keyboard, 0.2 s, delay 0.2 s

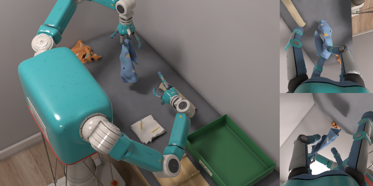R 125 1307 1161, -50 24 83, -86 0 -52, 44, tips 0 -29 123, 95 0 110, 0 28 123, -92 0 112. L -44 1134 1296, 1 100 -1, -49 0 -87, 0, tips 0 11 121, 75 0 121, 0 1 123, -83 0 119. Base. Camera 1484, 1 76 65, 100 -2 0

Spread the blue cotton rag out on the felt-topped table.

-
